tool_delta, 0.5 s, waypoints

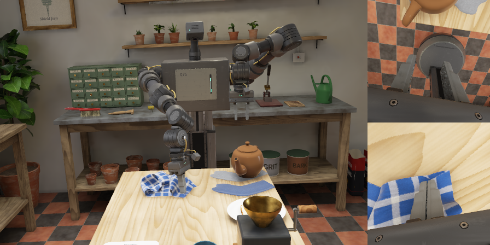R -33 623 1408, 9 98 -18, -35 -13 -93, 0. L 245 408 1701, 0 100 0, -99 0 10, 39. Camera 1501, -1 24 97, 100 5 0

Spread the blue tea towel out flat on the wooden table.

R451531500498498537512 L501500500500500500500
